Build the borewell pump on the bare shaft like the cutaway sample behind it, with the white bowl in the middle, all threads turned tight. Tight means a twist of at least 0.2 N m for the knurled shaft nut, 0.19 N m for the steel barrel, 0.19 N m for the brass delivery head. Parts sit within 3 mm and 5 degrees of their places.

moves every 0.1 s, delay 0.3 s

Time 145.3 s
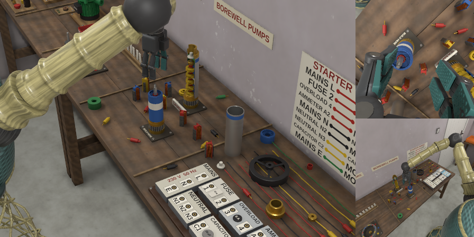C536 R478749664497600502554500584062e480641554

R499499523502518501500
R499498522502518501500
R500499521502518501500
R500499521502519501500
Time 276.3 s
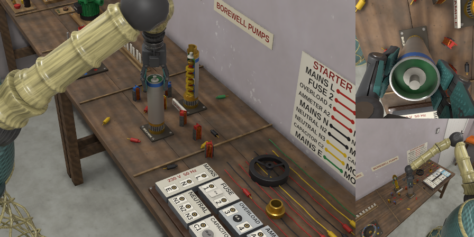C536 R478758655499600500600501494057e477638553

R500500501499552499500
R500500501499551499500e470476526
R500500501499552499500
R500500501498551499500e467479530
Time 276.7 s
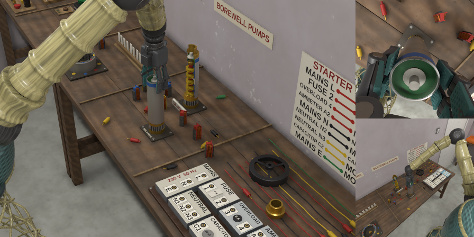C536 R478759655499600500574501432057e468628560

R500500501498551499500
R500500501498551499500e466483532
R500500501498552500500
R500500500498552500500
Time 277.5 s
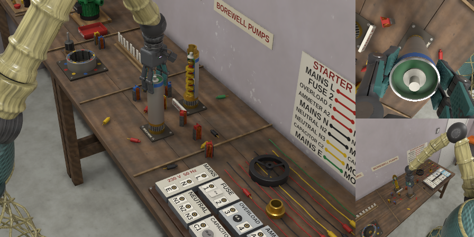C536 R478758655500600502425501434057e441611584

R500500500499527501500
R500500500499525500500e487500514
R499500500500517499500
R499500500500507500500
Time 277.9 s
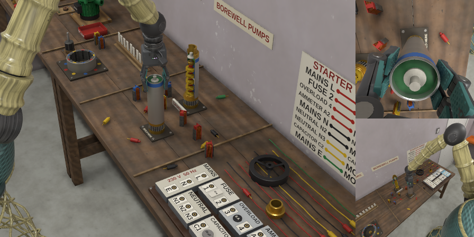C536 R478758655500600501401501488057e430609595

R500500500500503500500
hold
R499500500500502500517
hold
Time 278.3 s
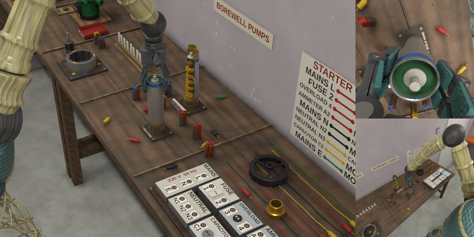C536 R478758655500600500401500510057e427609598

hold
R500500500
R500498500
R500488500
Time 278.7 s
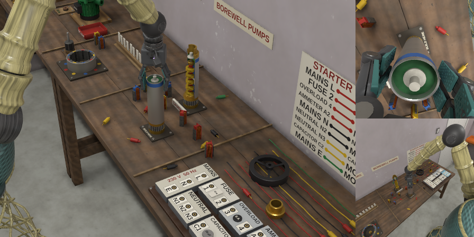C536 R478759655500600500401500511075e427609598

R500477500
R499468500500499500500
R500465499500498500500
R506473494500495500500
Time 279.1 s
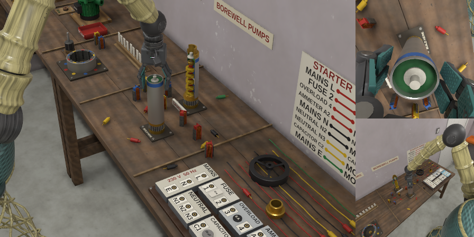C536 R478757655500600500401500512074e425608597

R512484488500491500500e509495477
R519496481500487500500
R523506476500486501500
R524511473500484501500
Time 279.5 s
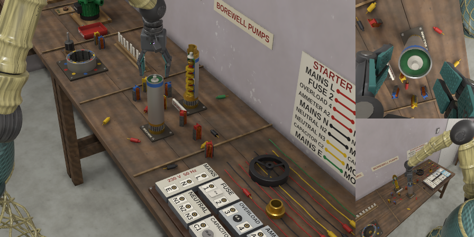C536 R479743654500600500400500508074e420603590

R526512472500482500500e530508474
R526511471500482499500e530509472
R526511472500482499500
R524511473500482500500
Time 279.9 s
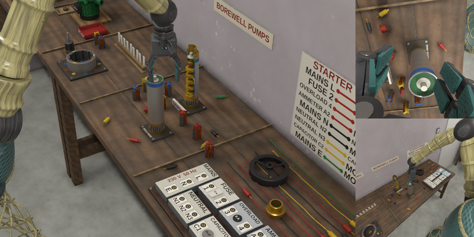C536 R488744644499600500401500487074e431604580

R524511474499482500500
R523510475499482500500e524512473
R523509475500482500500
R523510474500482500500
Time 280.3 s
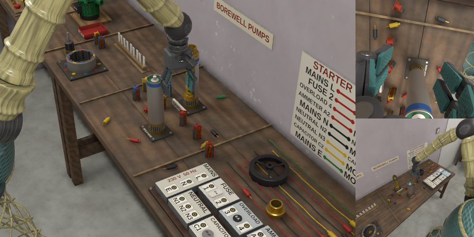C536 R500749631500600501409500460074e443608567

R522510475500482499500
R522509476500482499500e519514472
R522508476500482500500e520516470
R522509476500482500500e519516472
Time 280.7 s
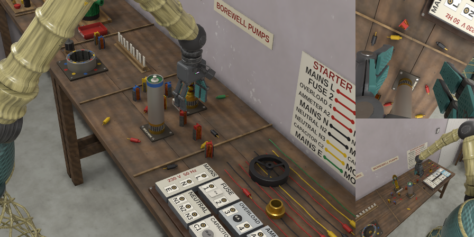C536 R510754620499600500423500436074e454614554

R522510476500482500500e517516473
R521509477500482499500e515517473
R521509476500482499500e514518473
R521509475499482500500e514519473
